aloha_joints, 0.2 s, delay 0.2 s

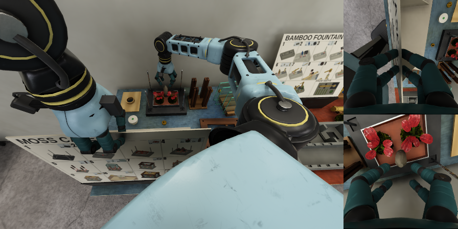R joints 78 54 -87 71 85 -81 -19, 547 -385 132, 0 0 -100, 81 59 0, 37, tips 19 -27 131, 19 26 131, -19 25 131, -19 -25 131. L joints 146 13 -104 113 -37 75 44, 273 -23 385, 0 1 -100, 76 -65 -1, 0, tips 19 4 130, 19 -11 130, -19 -9 130, -19 5 130. Torso joints 753. Base. Head -41 57. Camera 107 -47 640, 41 -36 -84, -65 -76 0
[2.556, 0.233, -1.808, 1.973, -0.652, 1.310, 0.776, 0.00, 0.019, 0.004, 0.130, 0.019, -0.011, 0.130, -0.019, -0.009, 0.130, -0.019, 0.005, 0.130, 1.357, 0.949, -1.522, 1.237, 1.489, -1.409, -0.339, 0.33, 0.019, -0.027, 0.131, 0.019, 0.026, 0.131, -0.019, 0.025, 0.131, -0.019, -0.025, 0.131, 0.753, 0.000, 0.000, 0.000, -0.711, 0.991]

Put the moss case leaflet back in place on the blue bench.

[2.488, 0.130, -1.847, 1.833, -0.696, 1.304, 0.732, 0.00, 0.019, -0.004, 0.127, 0.019, 0.004, 0.122, -0.019, 0.007, 0.122, -0.019, -0.012, 0.121, 1.358, 0.949, -1.522, 1.238, 1.489, -1.410, -0.338, 0.33, 0.019, -0.026, 0.131, 0.019, 0.026, 0.131, -0.019, 0.025, 0.131, -0.019, -0.026, 0.131, 0.753, 0.000, 0.000, 0.000, -0.709, 0.991]
